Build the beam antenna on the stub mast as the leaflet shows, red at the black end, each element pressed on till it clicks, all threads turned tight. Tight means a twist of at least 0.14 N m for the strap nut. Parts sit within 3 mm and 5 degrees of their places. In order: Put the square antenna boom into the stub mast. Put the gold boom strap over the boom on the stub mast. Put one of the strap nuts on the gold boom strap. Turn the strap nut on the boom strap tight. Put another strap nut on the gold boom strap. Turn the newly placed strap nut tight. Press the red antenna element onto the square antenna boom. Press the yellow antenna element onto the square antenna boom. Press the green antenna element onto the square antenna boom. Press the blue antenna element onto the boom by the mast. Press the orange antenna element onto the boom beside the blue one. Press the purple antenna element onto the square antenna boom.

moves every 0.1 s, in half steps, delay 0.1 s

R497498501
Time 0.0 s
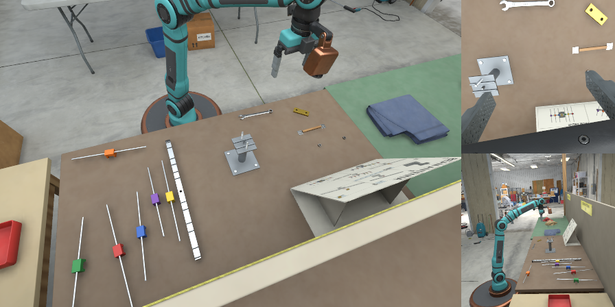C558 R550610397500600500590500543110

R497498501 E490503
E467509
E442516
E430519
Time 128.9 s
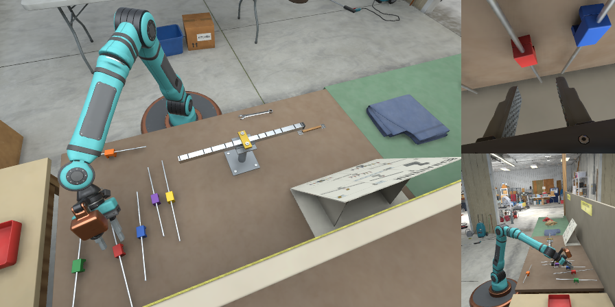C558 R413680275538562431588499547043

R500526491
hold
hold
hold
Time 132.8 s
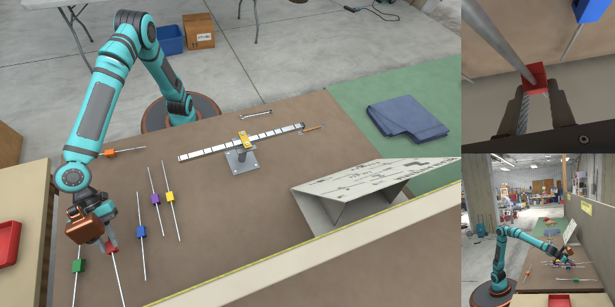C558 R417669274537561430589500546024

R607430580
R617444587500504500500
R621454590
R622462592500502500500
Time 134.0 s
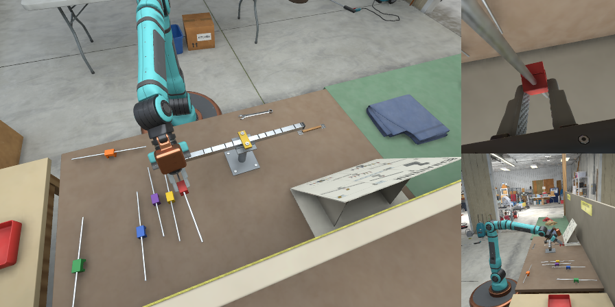C558 R469649313532561428591500541024

R623468592
R624470591
R624468592500502500500
R624468592500502500500
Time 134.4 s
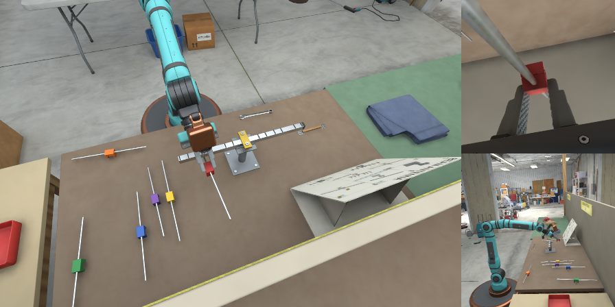C558 R489645327531561428592500539024

R623468594500504500500
R622468592
R622468592
R622470593501502498500
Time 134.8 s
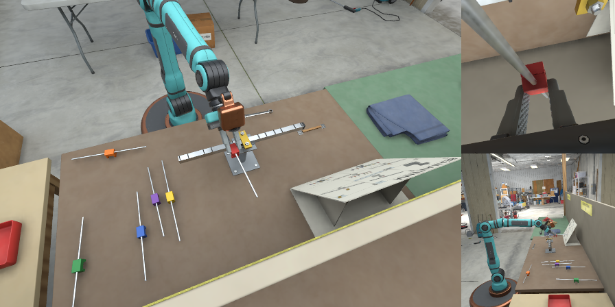C558 R511639343529562427593501537024

R622470592501502498500
R623476592501504498500
R624482589
R627496588500504500500
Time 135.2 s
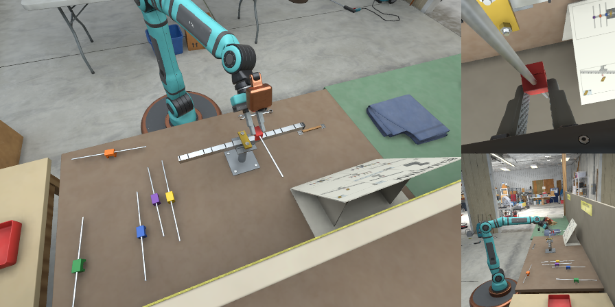C558 R530635357528562426593500536024

R629510583
R629528578500502500500
R625542571501502498500
R614556561501502498500
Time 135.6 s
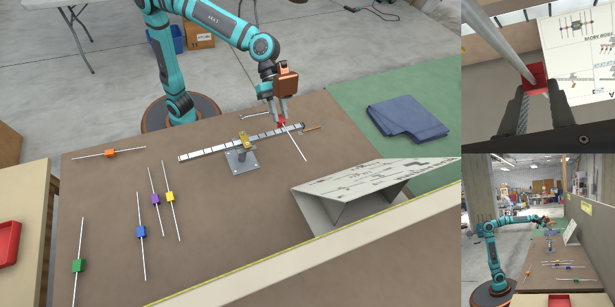C558 R550637370526562426594501534024

R599562550
R576560537
R555548525
R531532515
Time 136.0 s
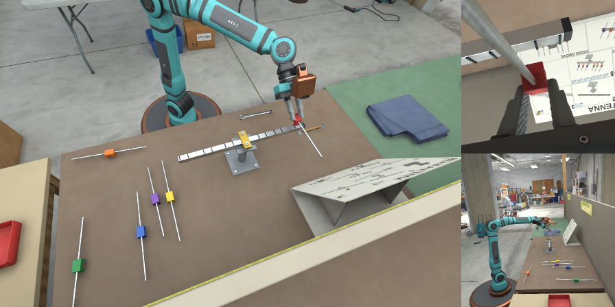C558 R566647377526562426594500533024

R514514507
hold
hold
hold
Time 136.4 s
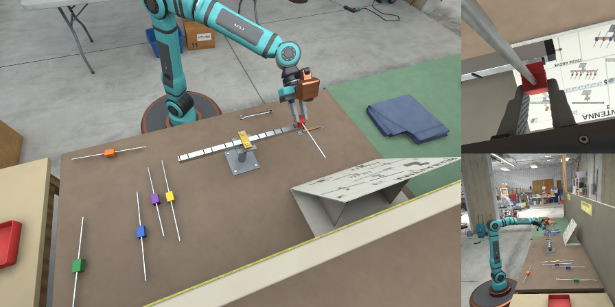C558 R569650378526562426594500533024

hold
hold
hold
R496496501
R494496500
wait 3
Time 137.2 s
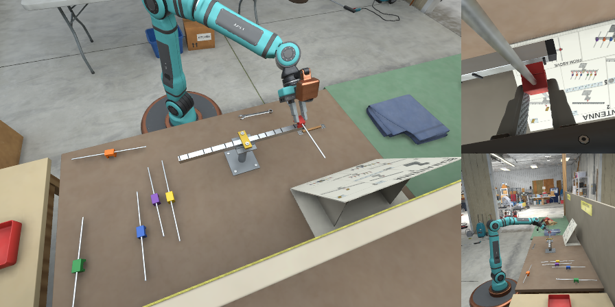C558 R569650378526562426594500533024

hold
R498500499
R498502499
R499506497
R498510499
R498512499
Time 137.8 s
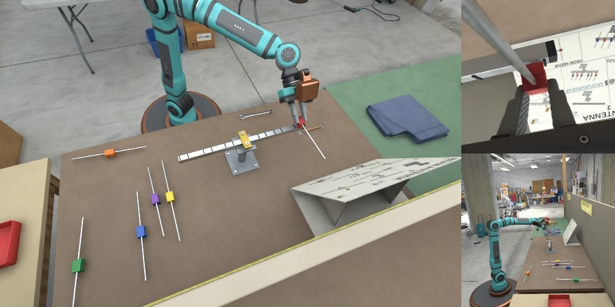C558 R569651378526562426594500533024

R497514501
R496514501
R496512501
R497512501
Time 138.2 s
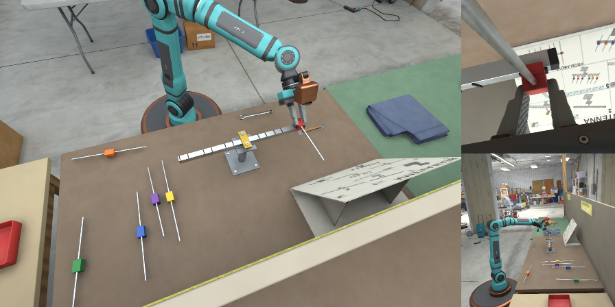C558 R569654378526562426594500533024

R498510499
R498510499
R498510499
R499512497
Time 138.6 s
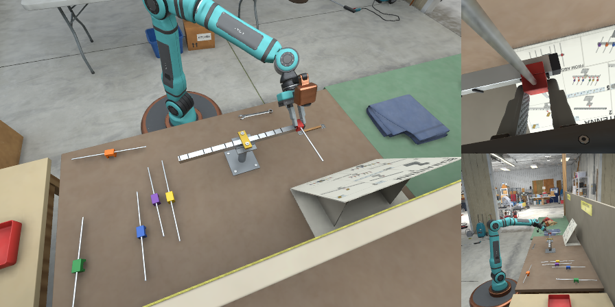C558 R569655378527561425594500533024

R499516497
R499520496
R499522496
R499524496
R498498499
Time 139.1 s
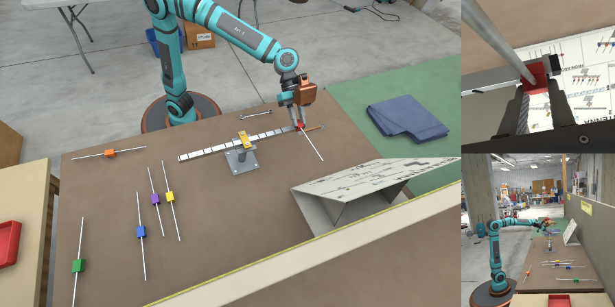C558 R569655378527561425594500533024

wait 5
R497496501
R497494501
hold
hold
hold
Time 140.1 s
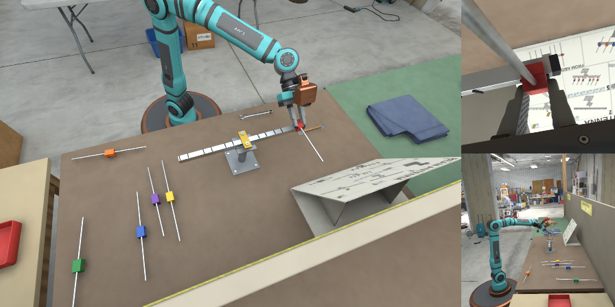C558 R569655378526561425594500533024

R497496501500500500500
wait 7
R497496501500500500516
hold
hold
hold
R497494501
R497478501502500501500
